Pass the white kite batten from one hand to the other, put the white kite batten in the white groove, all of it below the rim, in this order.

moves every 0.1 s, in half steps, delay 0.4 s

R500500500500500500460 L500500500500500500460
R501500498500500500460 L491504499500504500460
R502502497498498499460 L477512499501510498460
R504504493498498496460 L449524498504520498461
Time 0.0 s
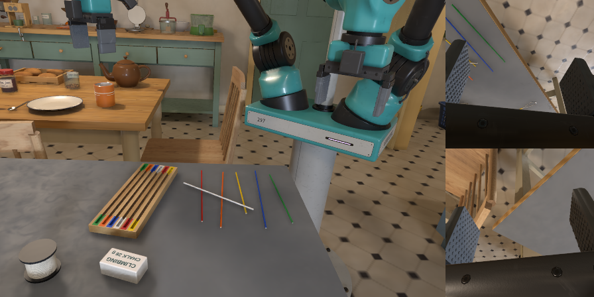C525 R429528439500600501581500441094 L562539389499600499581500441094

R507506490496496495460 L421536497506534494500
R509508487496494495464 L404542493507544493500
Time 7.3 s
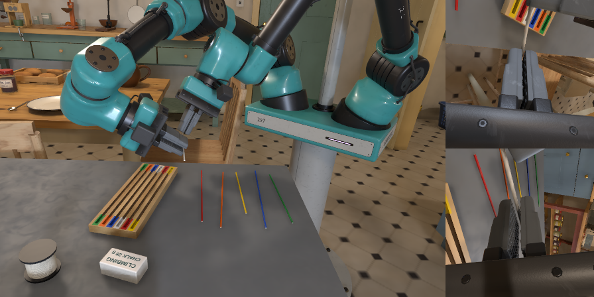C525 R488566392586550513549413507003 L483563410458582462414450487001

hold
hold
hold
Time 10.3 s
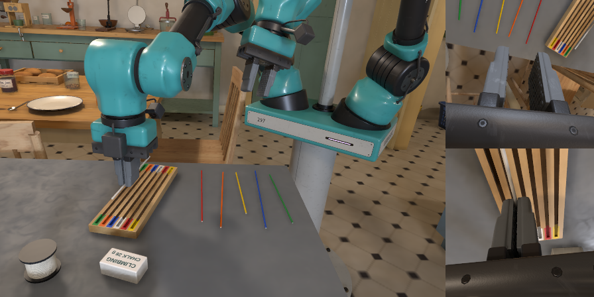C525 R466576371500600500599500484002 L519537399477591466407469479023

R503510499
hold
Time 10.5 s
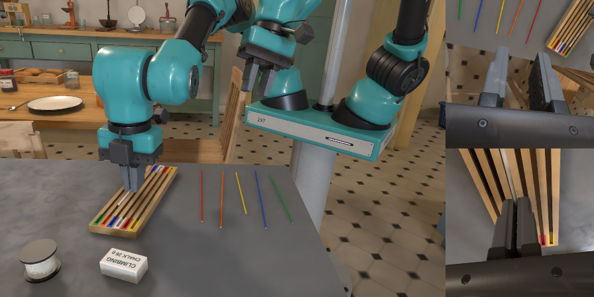C525 R468578371500600500599500484002 L519537399477591466407469479023

hold
hold
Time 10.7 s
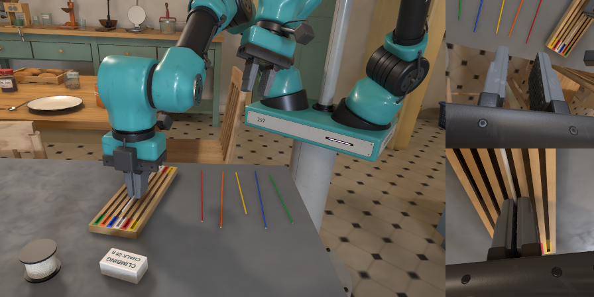C525 R469581370500600500599500484002 L519537399477591466407469479023

R500500500500500500510
R500500500500500500508
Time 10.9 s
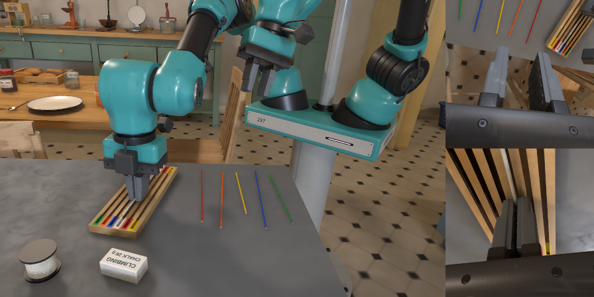C525 R469582370500600500599500484002 L519537399477591466407469479023

hold
hold
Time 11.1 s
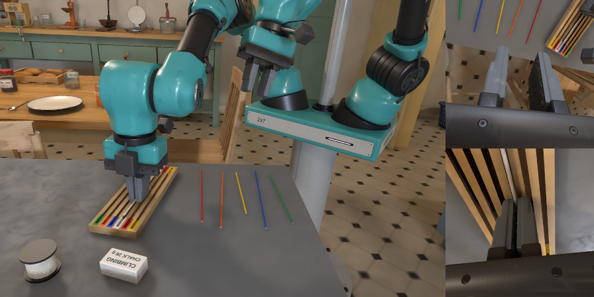C525 R469582370500600500599500484002 L519537399477591466407469479023

R500498500
R500494500
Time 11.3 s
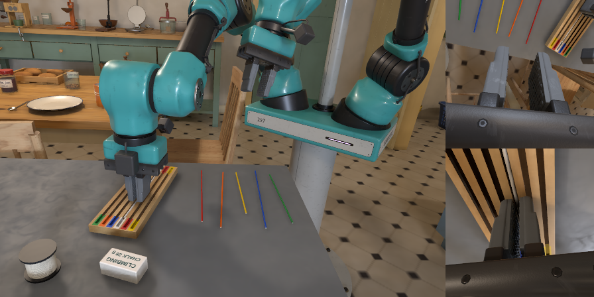C525 R469582370500600500599500484012 L519537399477591466407469479023

R501480503500500500514
R500458507
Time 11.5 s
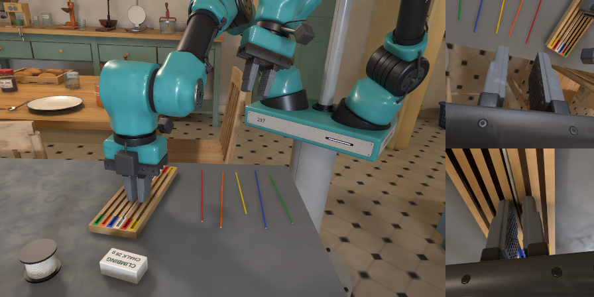C525 R469582370500600500599500484010 L519537399477591466407469479023

R502442523500500500531
R506432542
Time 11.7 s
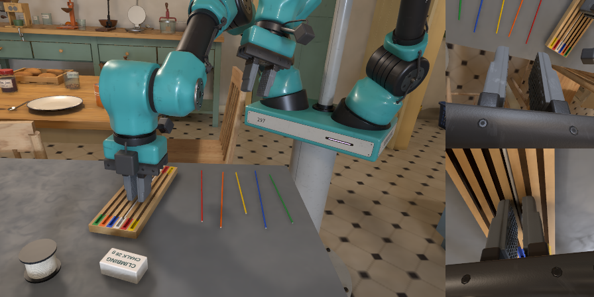C525 R469581370500600500599500484010 L519537399477591466407469479023

R509434553
R510442554
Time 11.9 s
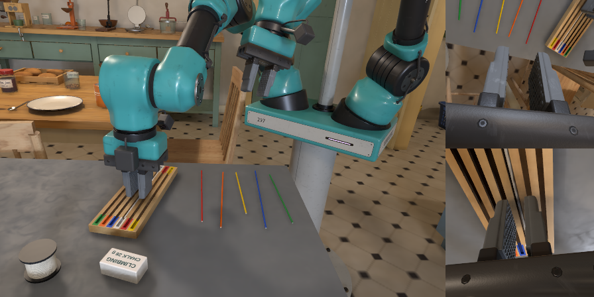C525 R469577371500600500599500484022 L519537399477591466407469479023

R508460543
R504472527
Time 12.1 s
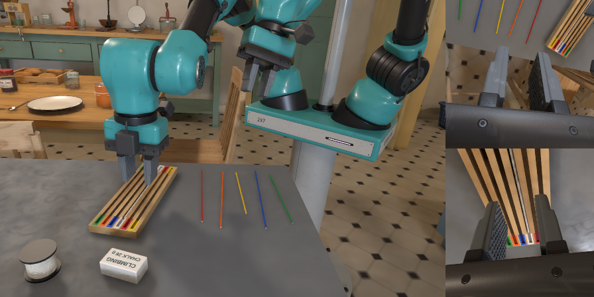C525 R470570375500600500599500484040 L519537399477591466407469479023

R501484513
hold
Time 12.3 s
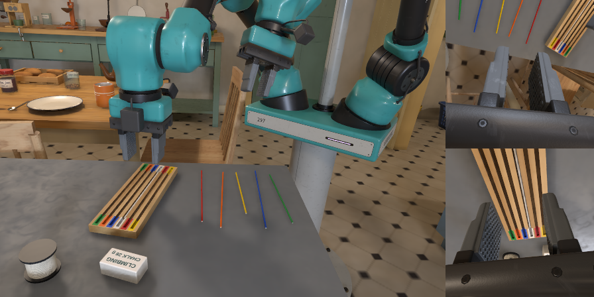C525 R471564381500600500599500484044 L519537399477591466407469479023

hold
hold
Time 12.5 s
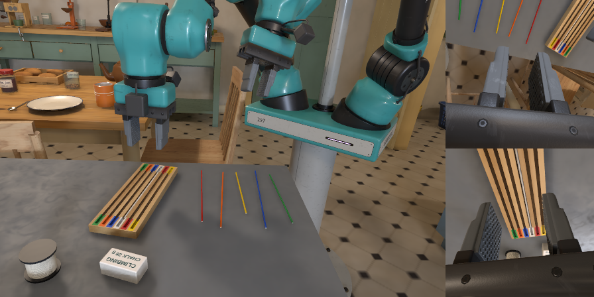C525 R471561385500600500599500484044 L519537399477591466407469479023

R500500500
hold
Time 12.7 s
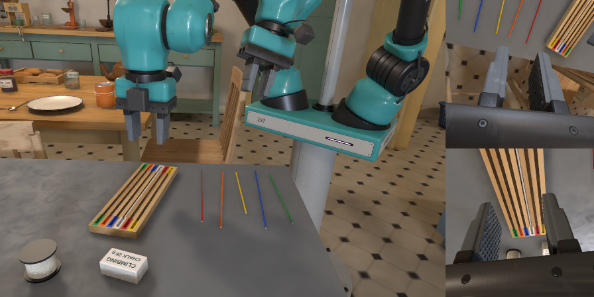C525 R471560385500600500599500484044 L519537399477591466407469479023

hold
hold
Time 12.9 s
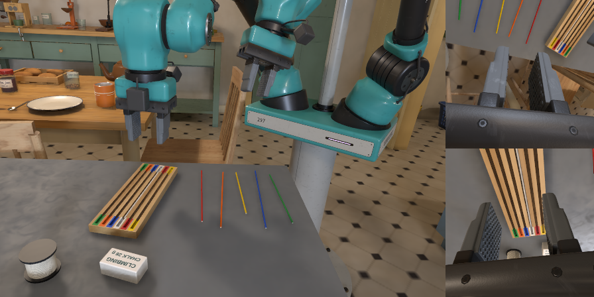C525 R471560385500600500599500484044 L519537399477591466407469479023

hold
hold
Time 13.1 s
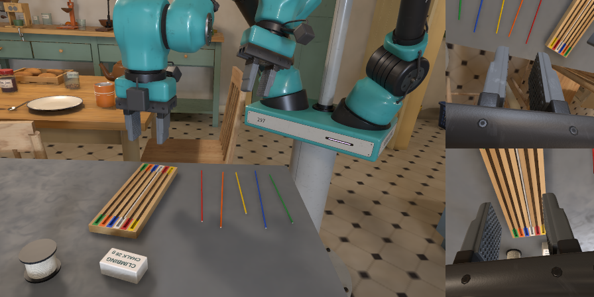C525 R471560385500600500599500484044 L519537399477591466407469479023

hold
hold
